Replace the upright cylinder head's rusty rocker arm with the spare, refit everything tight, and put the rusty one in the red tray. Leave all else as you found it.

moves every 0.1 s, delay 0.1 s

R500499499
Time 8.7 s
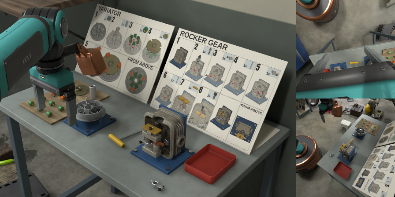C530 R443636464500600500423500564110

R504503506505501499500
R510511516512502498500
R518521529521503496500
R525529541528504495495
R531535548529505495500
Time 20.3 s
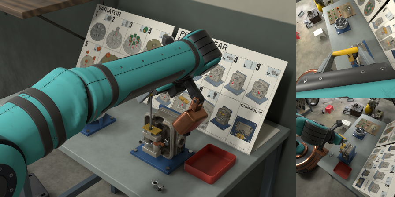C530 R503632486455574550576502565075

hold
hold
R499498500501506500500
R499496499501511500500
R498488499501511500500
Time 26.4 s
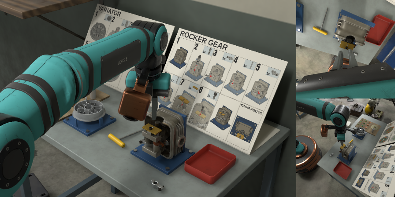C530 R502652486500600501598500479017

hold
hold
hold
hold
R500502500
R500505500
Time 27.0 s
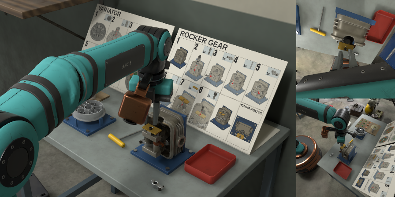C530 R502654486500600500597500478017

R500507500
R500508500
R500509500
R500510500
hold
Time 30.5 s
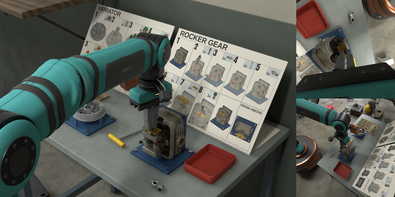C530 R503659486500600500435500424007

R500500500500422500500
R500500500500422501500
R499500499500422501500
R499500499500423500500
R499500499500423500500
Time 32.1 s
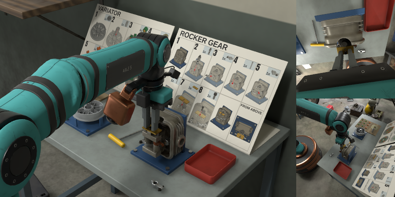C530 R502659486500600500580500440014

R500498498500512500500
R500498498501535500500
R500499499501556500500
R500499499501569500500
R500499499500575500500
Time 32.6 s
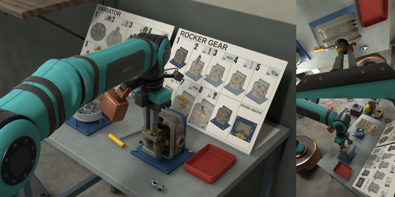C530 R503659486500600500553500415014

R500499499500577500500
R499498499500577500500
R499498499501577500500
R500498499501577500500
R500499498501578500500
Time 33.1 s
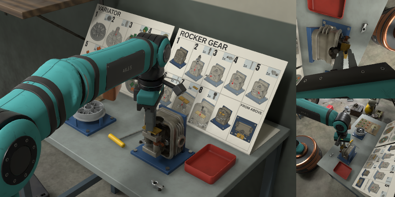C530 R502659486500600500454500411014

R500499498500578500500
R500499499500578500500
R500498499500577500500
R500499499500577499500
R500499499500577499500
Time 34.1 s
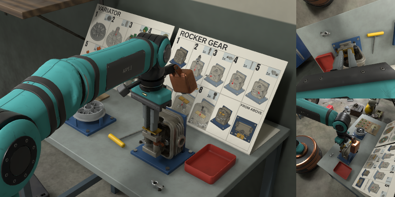C530 R502659486500600500455500589014

R500499499500577500500
R500499499500577500500
R500499499500577500500
R500499499500577500500
R500498499500578500500
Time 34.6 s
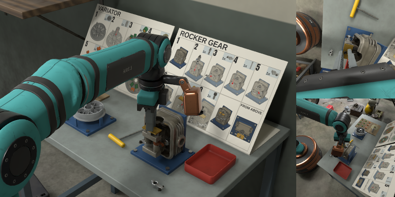C530 R502659486500600500546500589014

R500498499500578500500
R500498499500578500500
R500499499500577500500
R500499498500565500500
R500499498500542500500
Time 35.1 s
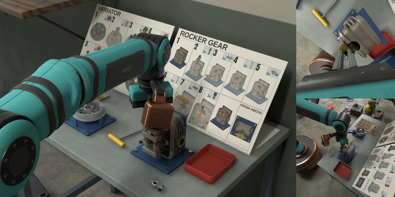C530 R503659486501600500600499505014

R500499499500521501500
R500498499
hold
hold
R499499499500500500500
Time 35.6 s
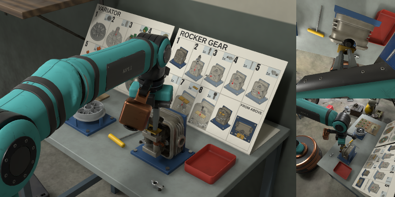C530 R503659486500600500598500478014

hold
hold
R500499499500500500485
hold
hold
hold
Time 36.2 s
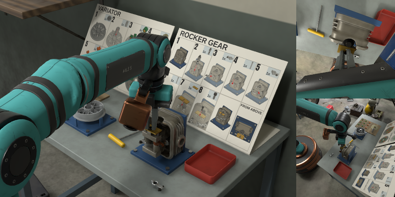C530 R502659486500600500598500478008

R500498499500488500500
R500498499500465500500
R500498499500444500500
R500498499500431500500
R500498499500426500500
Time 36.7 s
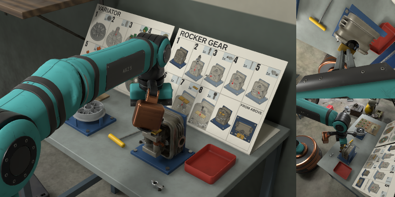C530 R502659486500600500597500525008

R500498499500424500500
R500499499500423500500
R501499499501422500500
R501499499501422500500
R501499499501422500500
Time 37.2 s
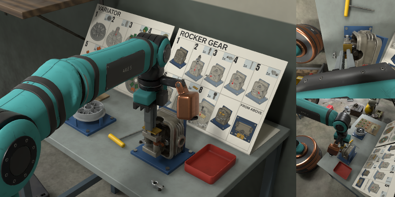C530 R502659486500600499528501596008

R501499499501423500500
R501499499501423500500
R501499499501423500500
R501499500501423500500
R501499500501422500500
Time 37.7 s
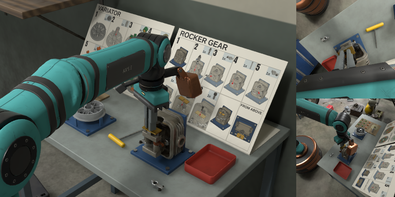C530 R502659486500600499424500565008

R501499500501422500500
R500499500501422500500
R500499500501423500500
R500499500501423500500
R500499500501423501500
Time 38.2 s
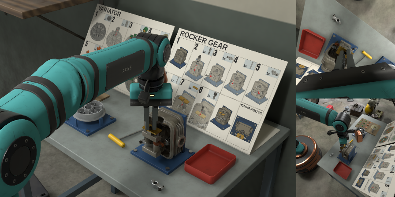C530 R502659486500600499403500476008

R500499500501423501500
R500499500500423501500
R500499500500422500500
R500499500500422500500
R500499500500422500500
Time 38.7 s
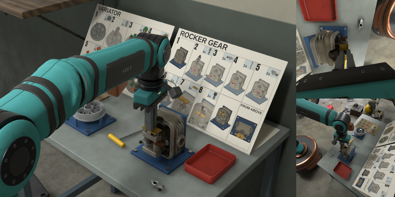C530 R503659486500600500482500402008

R500499499500423500500
R500499499500423500500
R500499499500423500500
R500499499500435500500
R500499499500457500500
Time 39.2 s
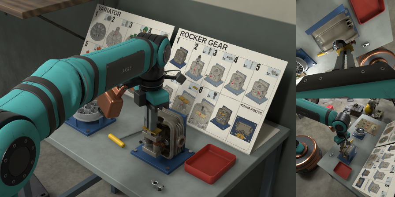C530 R503659486500600500572500431008

hold
hold
hold
hold
hold
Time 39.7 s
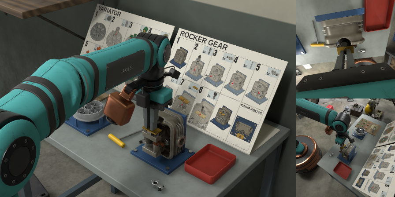C530 R502659486500600500580500440008

R500499499500500500510
R500499499500500500507
hold
hold
R499499499500512500500
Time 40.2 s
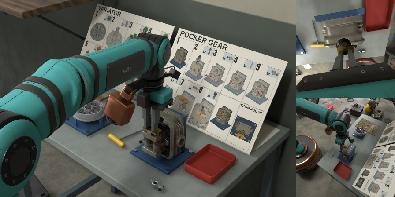C530 R503659486500600500580500440015

R500499499500535500500
R500499499500556500500
R500499499500569500500
R500498498500575500500
R500498498500577500500
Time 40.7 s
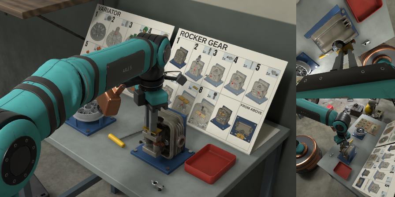C530 R502659486500600500525499403015

R500498498501577500500
R500499499501577500500
R500499499501577500500
R500499499500578500500
R500499499500578500500
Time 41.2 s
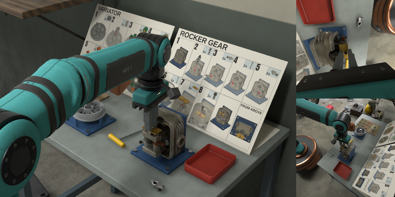C530 R503659486500600500429500430015

R500499499500578500500
R499499499500577499500
R499498499500577499500
R499498499500577499500
R500498499501577499500
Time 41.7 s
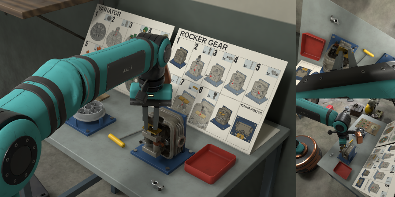C530 R502659486500600499404500526015

R500499499501577499500
R500499499500578499500
R500499499500578500500
R500499499500578500500
R500498499500577500500
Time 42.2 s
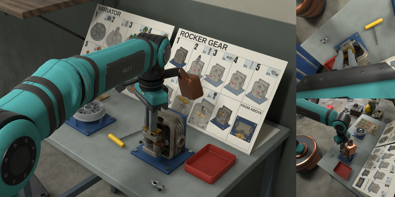C530 R503659486500600500485500599015

R500498498500577500500
R500498499500577500500
R500499499500577500500
R500499499500578500500
R500499499500578500500
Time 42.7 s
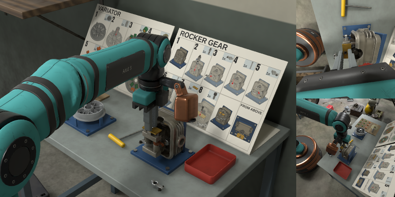C530 R503659486500600500571500571015

R500499499500578500500
R500498499500577501500
R500498499500565501500
R500498499500542501500
hold
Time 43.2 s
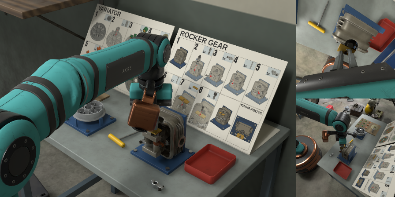C530 R503659486500600500599500485015

R500499498500508500500
hold
hold
hold
hold
R500499499500500500485
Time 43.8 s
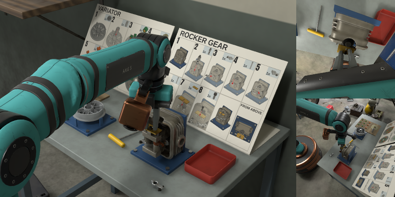C530 R503659486500600500597500478015

hold
hold
R500499499
R500499499500487500500
R500499499500465500500
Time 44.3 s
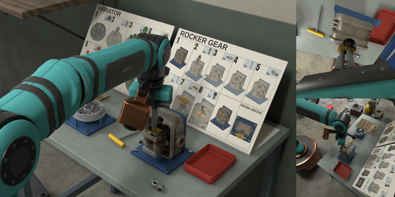C530 R502659486500600500598500480008

R500499499500444500500
R500499499500431500500
R500499499500426500500
R500499499500424500500
R500499499500423500500
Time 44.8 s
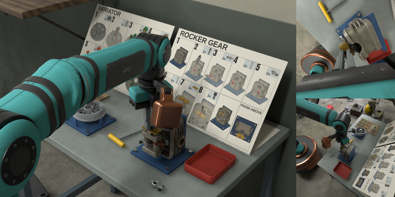C530 R502659486500600500572501569008

R500499499501422500500
R500499499501422500500
R500499499501422500500
R500499499501423500500
R500499499501423500500
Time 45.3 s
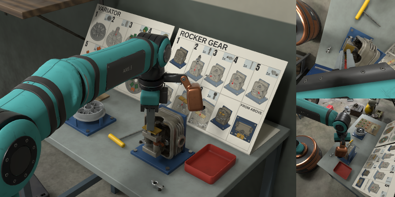C530 R502659486500600499486501599008

R500499499501423500500
R500499499501423500500
R500499499501422500500
R500499499501422501500
R500499499500422501500
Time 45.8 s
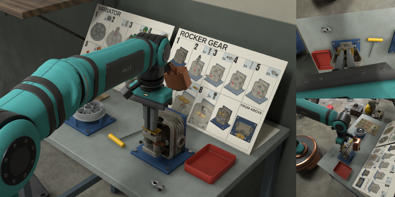C530 R502659486500600500404501528008

R500499499500423501500
R500499499500423501500
R500499499500423501500
R500499499500423501500
R500499499500422501500
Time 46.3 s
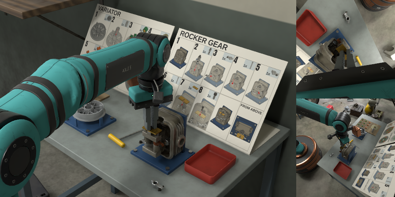C530 R502659486500600500428500431008

R500499499500422501500
R500499499500422500500
R500499499500423500500
R500499499500423500500
R500499499500423500500
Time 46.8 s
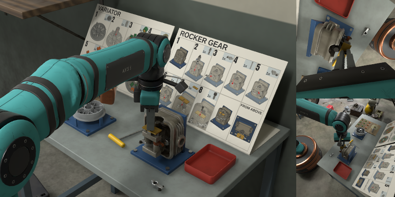C530 R502659486500600500513500401008

R500499499500423500500
R500499499500435500500
R500500499500457500500
hold
hold
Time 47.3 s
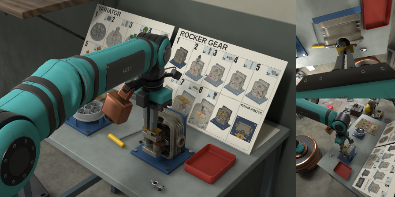C530 R502659486500600500579500439008

hold
hold
hold
R500500499500500500510
R500500499500500500507
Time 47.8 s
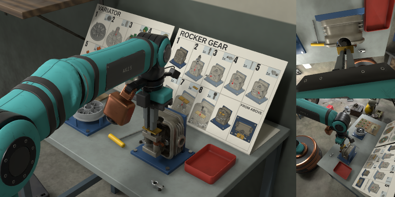C530 R502659486500600500580500441016

hold
hold
R500498499500513500500
R500498499500535500500
R500498499500556500500
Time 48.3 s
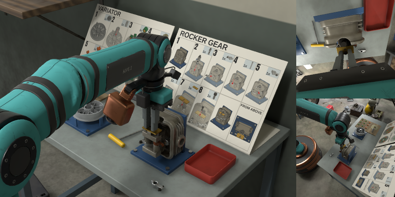C530 R503659486500600500573500432014

R500498499500570500500
R500499499500575500500
R500499499500577500500
R500499499500577500500
R500499499500577500500
